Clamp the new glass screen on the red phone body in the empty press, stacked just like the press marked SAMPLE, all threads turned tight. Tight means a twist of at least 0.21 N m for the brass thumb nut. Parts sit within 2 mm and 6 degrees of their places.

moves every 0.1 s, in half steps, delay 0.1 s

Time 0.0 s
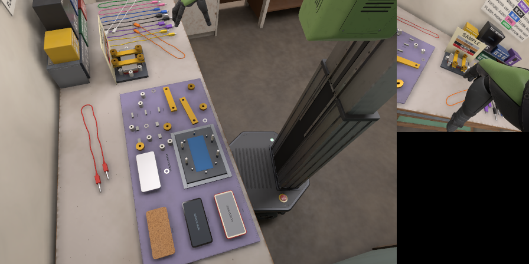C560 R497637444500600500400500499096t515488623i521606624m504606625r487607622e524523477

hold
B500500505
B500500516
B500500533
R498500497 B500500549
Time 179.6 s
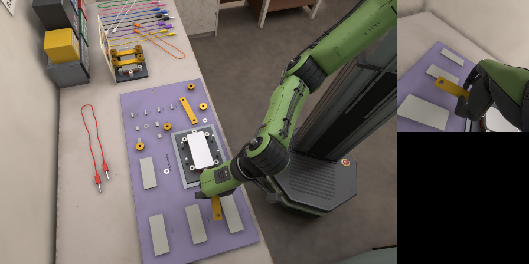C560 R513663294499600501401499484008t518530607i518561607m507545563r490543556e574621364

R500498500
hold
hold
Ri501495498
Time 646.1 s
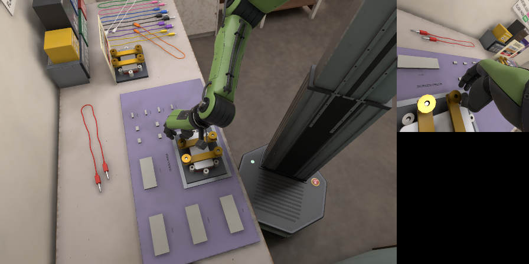C560 R489665340501600502410500544013t510545616i523573626m506573626r490541566e533593395

hold
Rt517443506
Rt514442506
R507504478t516442505
R507506478496492498500
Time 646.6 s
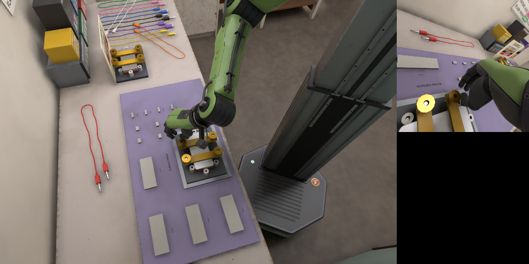C560 R489664340501600502410500544012t511546618i523573626m506573625r490541566e533592395

R499498491500474500500t503494499
R498494497497456499500t492523502
R498492504497446499500t491529502
R501494504500446500500t493521500
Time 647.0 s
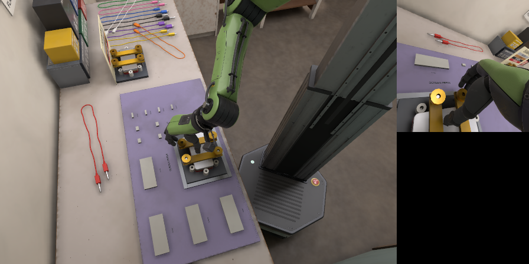C560 R490665335502600500404502527058t522499625i523573626m506573625r490541566e532590397

R503496498500446500500t497511499
R501498494500446500500
R501500497500446500500
R500500500500446500500
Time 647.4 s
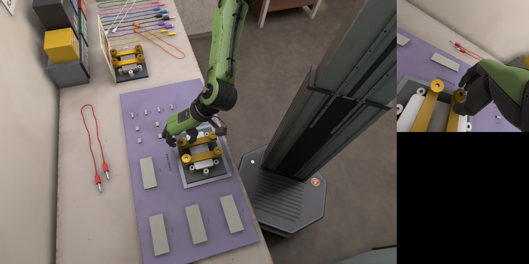C560 R490664336502600501401502489037t515521625i523573626m506573625r490541566e528581404

R500502500497446499500
R502504499497446499500
R502506499498446501500
R502504499499450503500
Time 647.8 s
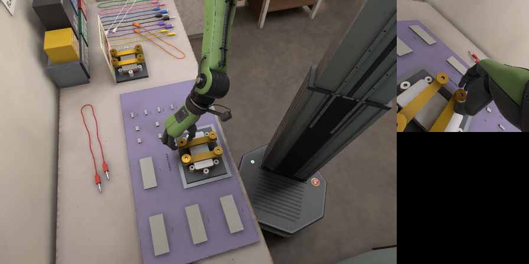C560 R490664336501600501412501452036t515521625i523573626m506573625r490541566e523573408

R501502502498468501500
hold
R500500500500498500500
hold
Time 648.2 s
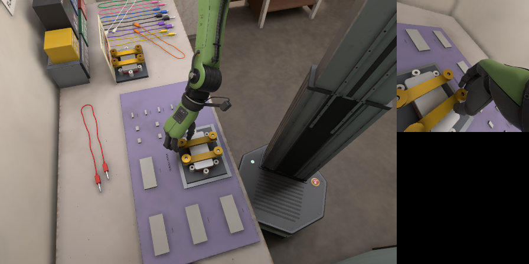C560 R490665336500600500427500432036t515521625i523573626m506573625r490541566e520569408

hold
hold
hold
R500502500t500504500i500495500m500496500
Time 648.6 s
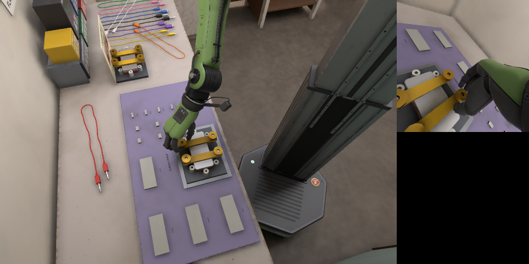C560 R490665336500600500427500432036t515521625i523573626m506573625r490541566e520569408

Ri500494500m500495500
Rt500505500i500494500m500495500
Rt500505500i500494500m500495500
Rt500505500i500494500m500495500
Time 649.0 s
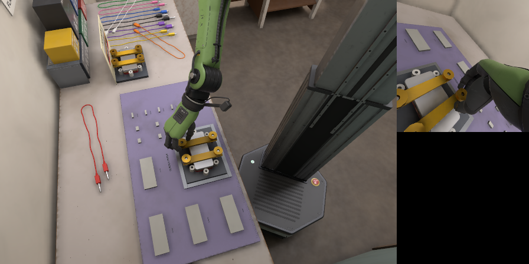C560 R491665336500600500427500432027t515525625i523567626m506567625r490541566e520569408

Rt500505500i500498500m500495500
Rt500505500i500499499m500500499
Rt501516495i499490497m500493497r500500498
Rt503532487i497481493m499485493r500500497
Rt505542478i496474490m499478489
